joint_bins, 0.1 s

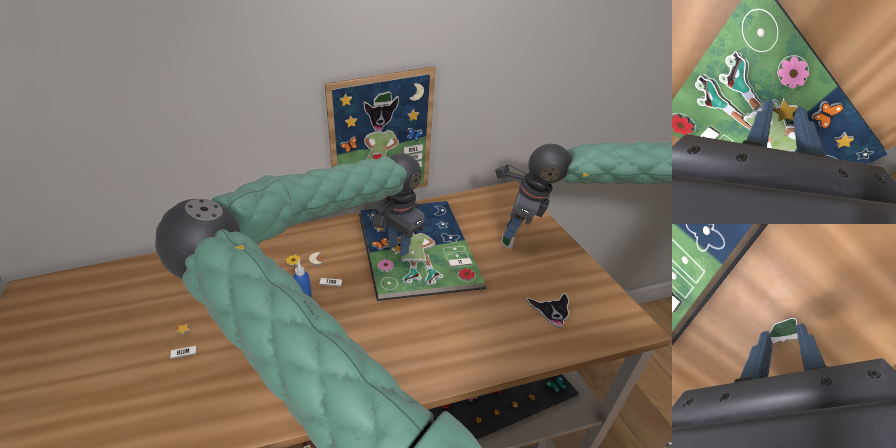R joints 92 53 -99 109 -93 69 10, 779 -224 42, 16 19 -97, 73 -68 -1, 32. L joints 105 30 -113 98 101 -73 -4, 802 70 59, 0 0 -100, 93 38 0, 28. Torso joints 555. Base. Camera 5 417 835, 76 -19 -63, -29 -96 -7

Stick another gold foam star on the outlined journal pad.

128 128 128 128 128 128 126 75 126 119 130 118 130 126 129 52 128 128 128 128
